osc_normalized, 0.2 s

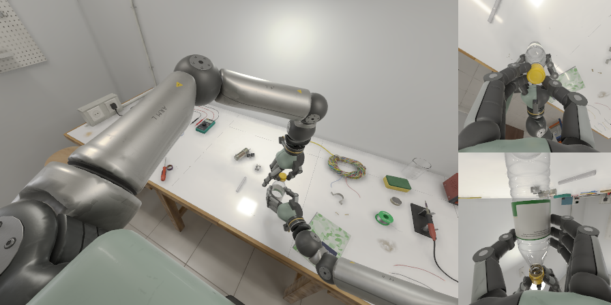R 592 69 116, 74 63 -22, -65 76 0, 49, tips 0 -36 145, 23 31 146, 0 31 146, -23 30 146. L 588 67 219, 0 0 -100, 57 -82 0, 20, tips 0 21 145, 23 -14 146, 0 -17 147, -23 -77 145. Camera 127 40 768, 61 35 -71, 49 -87 0

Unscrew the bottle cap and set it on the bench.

[0.000, 0.000, 0.000, 0.000, 0.000, 0.000, 0.46, 0.000, 0.000, 0.000, 0.000, 0.000, 0.000, 0.000, 0.000, 0.000, 0.000, 0.000, 0.000, 0.017, -0.020, 0.001, -0.011, -0.003, 0.653, 0.93, 0.000, -0.012, -0.006, 0.000, 0.006, -0.006, 0.000, 0.006, 0.000, 0.000, 0.000, 0.000]
